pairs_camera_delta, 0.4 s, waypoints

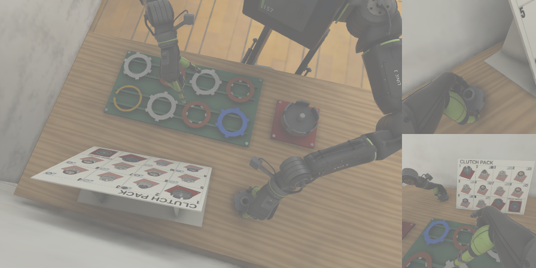R -31 -151 826, 56 45 70, -36 89 -28, 72, tips 15 -12 123, 16 106 124, 6 44 74, -10 40 67, -21 39 60. L 142 218 841, -26 17 95, 39 -88 27, 37, tips 16 -11 124, 16 -81 125, 6 -44 70, -10 -40 62, -21 -39 56. Base. Camera 881, -3 -30 -95

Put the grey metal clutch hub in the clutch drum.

R: position x=+0 y=+1 z=+0 grip=-1 thumb thumb_x=+0 thumb_y=+0 thumb_z=+0 index index_x=+0 index_y=+0 index_z=+0 middle middle_x=+0 middle_y=+0 middle_z=+0 ring ring_x=+0 ring_y=+1 ring_z=-1 little little_x=+0 little_y=+0 little_z=+0 | L: position x=+0 y=-1 z=-2 rotation rx=-0.1 ry=+0.1 rz=+0.0 grip=-15 thumb thumb_x=+0 thumb_y=-19 thumb_z=-3 index index_x=+1 index_y=+19 index_z=-3 middle middle_x=+0 middle_y=+0 middle_z=-4 ring ring_x=+0 ring_y=+0 ring_z=-4 little little_x=+0 little_y=-1 little_z=-3
